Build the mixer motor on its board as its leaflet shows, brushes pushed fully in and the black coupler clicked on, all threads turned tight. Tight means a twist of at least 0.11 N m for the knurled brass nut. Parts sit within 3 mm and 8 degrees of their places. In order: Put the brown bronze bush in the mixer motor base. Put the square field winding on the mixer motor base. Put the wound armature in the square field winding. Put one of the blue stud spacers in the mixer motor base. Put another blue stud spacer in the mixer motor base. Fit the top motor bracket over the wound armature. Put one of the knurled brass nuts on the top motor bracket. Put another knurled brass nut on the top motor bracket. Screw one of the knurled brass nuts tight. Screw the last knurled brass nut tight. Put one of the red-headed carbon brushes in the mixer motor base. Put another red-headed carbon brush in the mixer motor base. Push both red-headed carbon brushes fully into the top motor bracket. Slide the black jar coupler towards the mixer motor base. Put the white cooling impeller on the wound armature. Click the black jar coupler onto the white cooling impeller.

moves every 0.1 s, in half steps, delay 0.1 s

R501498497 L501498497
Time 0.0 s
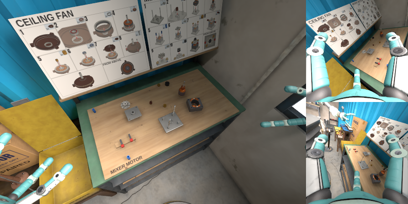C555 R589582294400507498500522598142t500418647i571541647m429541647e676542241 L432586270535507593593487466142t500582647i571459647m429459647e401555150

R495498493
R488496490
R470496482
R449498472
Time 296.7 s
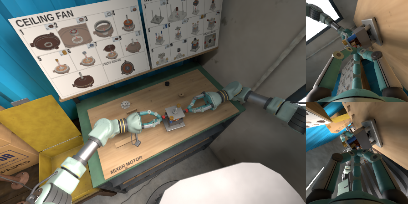C555 R545644342407521469538549421000t500493647i506504648m493504647e634606304 L505645328593521531481598493000t500507647i507496647m494496647e429615244

R479496491 L517498504e519514510
R476498488 L521498505i494503497e518512513
R472500487t500511494i486492491m511493493 L526498505t500496497i494502497m505502497e518510514
R476500488t500525484i470483474m527484478 L526498505i495502497
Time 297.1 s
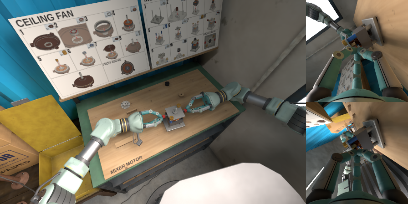C555 R542644341407521469537549421000t500493647i507504648m494503646e634607304 L507645329592521532480598493000t500508647i506498647m494497647e431617244

R481500488t500535471i459477454m538478459 L525496503
R485500489t500536469i458477451m539478456 L522498502
Rt500536470
Ri458476451 Li495501498
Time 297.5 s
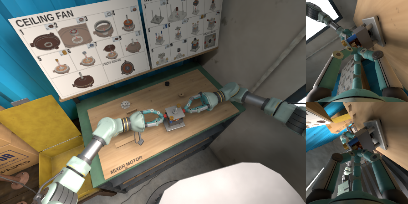C555 R540644341407520469537549421000t500494646i505503647m496503645e633607304 L508645330592521532480598493000t500509647i506498646m494498646e432617245

Lt500496498m505501498
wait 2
R489500487 L517496500i496501498
R487500488 L520496501m504501498
R484500487 L524496502
R482500486 L524498502t500496498
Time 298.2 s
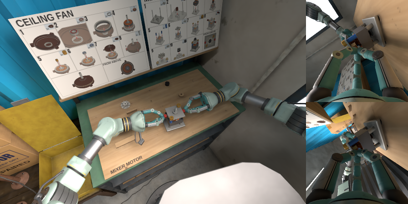C555 R540644341407521470537549421000t500494646i505503647m496503645e633607304 L509644330592521532480598493000t500509647i506498646m494498646e432617245

R481500484 L524498502
R481502484 L522498502i496500499
hold
Rm537478458
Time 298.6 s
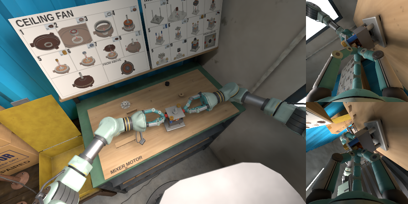C555 R539644341407521470536549421000t500494646i506502647m497503644e633607304 L510644330592521532480598493000t500509647i506498645m494498645e433617246

Lt500497498
hold
Lm503500499
R478500483 L524498502
hold
R476502481 L527498503i497500500
R473502480 L529498504
R471502481
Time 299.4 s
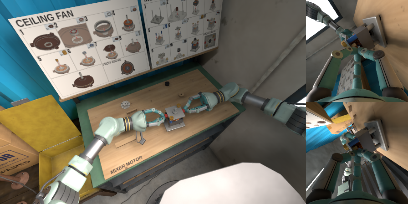C555 R539644341407521470536549421000t500495646i506502647m497503644e633607304 L510644330592521532480598493000t500509646i506499644m494498644e433618246

L529498504i497499500
hold
L529498504499502498500t500497498m502499500
hold
R473502480
R480502482 L522500500i498498501
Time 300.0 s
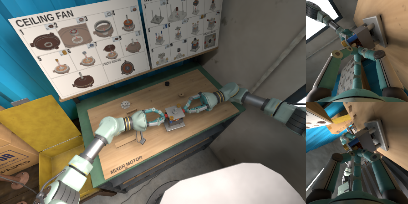C555 R539644341407521470536549421000t500495646i506502647m497503644e633607304 L510644330592521532480598493000t500510646i506500644m494499643e433618246

R488500485 L511498496500502500500
R501500491499496498500 L499498492m501499501
R515496494502496495500 L487494488498502505500t500497499
R525490499505498485500 L477486485494500513500
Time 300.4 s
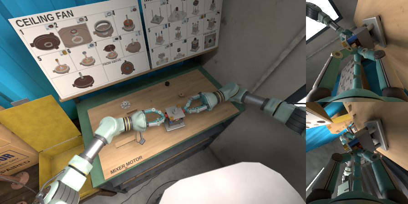C555 R540644341407521469537549421000t500494646i506502647m497503644e633607304 L510645330593521531480598493000t500510646i507498645m493497645e433617246

R530482501509498477500 L471478485493500522500
R526478505508500476500 L477478490494500524500t500502501i502498501m497498501
R517482504506500481500 L485482493494500519500t500501501i501499501m499499501
R510490503 L492490497495500510500i500499501
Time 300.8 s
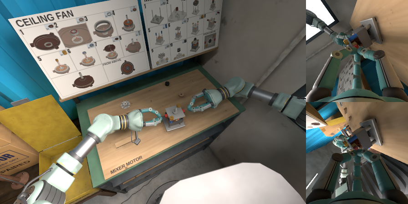C555 R544642341411534470544547423000t500495646i506502647m497503644e638601305 L505642328589534530468594489002t500510646i507496646m492496646e426610246

R504494499502500495500 L497494497498500505500t500498500
L499498498t500497500i498501500m502501500
Rt500531476i462479460m533480466 Lt500497500i498501500
Rt500526481i468482469m528484474 Lt500500499i500500499m500499499
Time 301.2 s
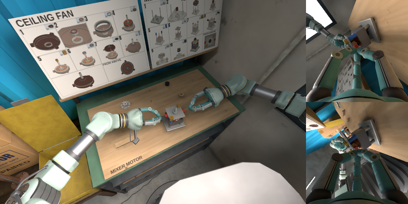C555 R545641342412538471545546424000t500495646i506502647m497503644e639599305 L504641328588538530465593487001t500508647i507496647m492496647e424607246

R495498508503502497500t500520486i474485478m522488482 L489498504504500505500t500485491i481511486m518510487
R490498530510506488500t500514491i482489486m514491489 L467498515508496514500t500473480i467519468m533519469
R481500550518512480500t500507496i490493493m506496496 L444502528513494523500t500470477i464521462m535520463e483472506
R474502566522518474500t500502498i497497497m500499499 L432506534517492528500t500477483i470517472m529517473
R469508570526522473500t500502498e470468533 L428512540521492533500t500501502i501499502m499500502
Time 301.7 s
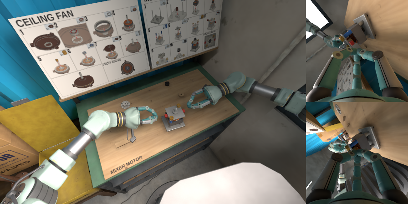C555 R544642347414545476546548425000t500493646i506503647m495504645e638597308 L499642331584543533458590491000t500506645i505497645m495497645e422605247

R467510572528524472500m501499499 L424514542522492535500t500502502m498500502
R469510572529524474500 L426516543520494535500t500501501
R469510572529524474500 L426516543520492535500t500500498i498501498m501501498
R470512573529524474500 L426516543520492535500t500498498i496502497m502502497
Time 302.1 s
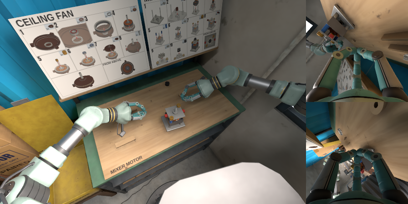C555 R538644361421561497544553427000t500492646i507503647m494504645e632591313 L485645339572554543440580500001t500509647i507496647m492496647e420600247

R467512572529524476500 L426514541520492535500t500485490i481511484m518511485
R467512572530526478500t500501500i500499500m498501502 L426514541520494535500t500489494i486508490m513508491
R470512573530526478500 L426516541518494536500t500497498i496502497m504502498
R469512572531526480500t500501500i500499500m499500501 L433516543518492536500t500500499i499500500m501501500
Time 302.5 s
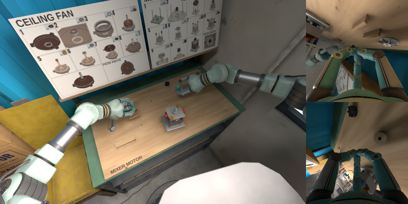C555 R532647377433571521541559431000t500492646i508503647m494504645e623586318 L470649348556563554423564506000t500507645i505497645m493498644e419598249

R469512572531526480500m502499501 L445516542518492536500t500500499
R470512567532526482500t500504496i493495494m507496495 L463516538517494532500e512498521
R471512558532524483500t500518487i476485479m524486480 L478512527514496525500t500498500
R476510543529522487500t500514490i482488485m518489485 L489506517508498516500
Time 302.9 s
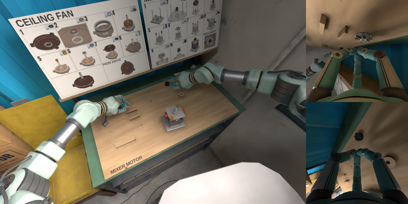C555 R526650391448572545539567437000t500492646i507502647m494504647e610584322 L458653356539567563411544509000t500509645i506496646m492497645e421598251

R483508528522518490500t500506496i491494493m508495494 Li497501499
R490500514514512492500t500499500i499500500m499500500 Lm503501499
R498498505
R502498499502502499500 Lt500497499
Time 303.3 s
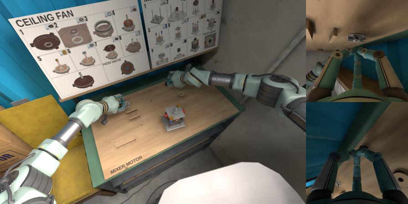C555 R522651399459568561537574443000t500491645i507501645m495503645e601588322 L456654359534567566408538510000t500509646i506496646m492497646e421598252

Li496501498
hold
Rm502499499
hold
Ri498498498
Lm504502498
R505496496
Rt500502500i497498499m503499499 L505496496
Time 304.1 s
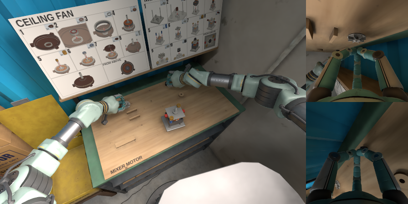C555 R522652399459567562537574444001t500490645i508502645m494504645e600588322 L457654359534567566408538510000t500508646i506495646m492497646e421598252

R505496496
hold
Rt500502499
Rm503499499
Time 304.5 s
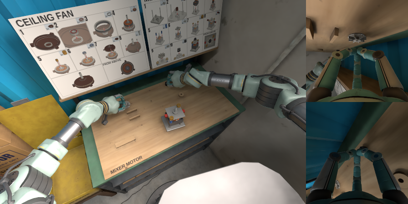C555 R523651399459567562537574444000t500491646i508502646m494504645e601588322 L457654359534567566408538510000t500508646i506495646m492497646e421598252

R501498497 L502498499i496502498
R500502500t500502499 L505500502
R497508503 L507506506
R495518508 L511516511501498502500
R492526512503500501500 L512524515
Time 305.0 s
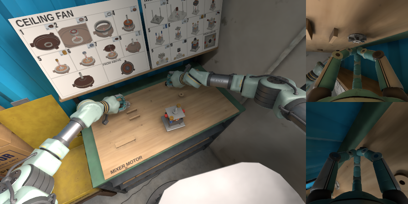C555 R522653400459567562537574444000t500491646i508502646m494504646e599589322 L457655360534567566408538509000t500508646i506496646m492497646e422598253

R493526509t500503499 L511526511
R497522499500500500500 L504520505
R506512483497498499500i496497498 L493512488
R513504465496494495500 L485504471i495501498
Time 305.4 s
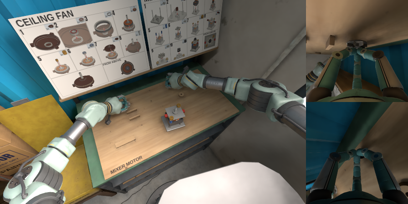C555 R521657401459567562537574444000t500491646i508501646m495503645e595592320 L458660362533567566408537509000t500508646i506496646m492497646e425601255

R518504451495490493500 L476502460500500500500t500486491i480511486m520511486
R519502448493490494500 L472502455t500474481i466519468m533519469
R518502446493488494500 L472500455t500469473i461522455m539522456
R518502446493488494500 L473500457t500474479i467520464m534519465
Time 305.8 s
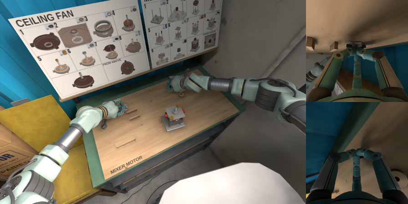C555 R523658394458570558542572444000t500490646i508501646m495502645e601591321 L454660355533567567408537509000t500505644i503496645m493498645e422601250

R520502445493488494500 L473498457t500480485i473517473m529516474
R520502445492490495500 L473498457t500486490i480514482m523512482
R520502445492490495500e530484501 L475496456t500492494i487509489m516507489
R520502445492488495500t500503498e527482503 L474496459t500498498i495505495m508503495
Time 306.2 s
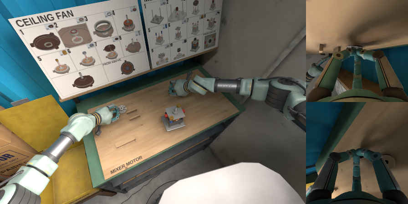C555 R526658384456573552549568445000t500490646i508500646m495502645e609589321 L448661347533567566408537509000t500506644i503496645m493498645e417600242

R520502445493488494500 L474496459t500502500i501501499m501499499
R520502445494488496500 L477496462t500502500
R519502448494488496500t500503499 L484496470
R518502452494490496500 L490496478
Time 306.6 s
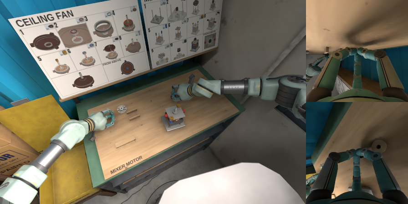C555 R529658375455576546554565447000t500490646i508500646m495502645e615586321 L443661340533567566408537509001t500509644i506496645m492497645e413598235

R516502462494492496500 Lt500487492i483510487m517509487
R511502472495494498500 Lt500475482i470517470m531516471
R509502484 Lt500472478i467519463m534518464
L502498499t500479485i473516474m528515474
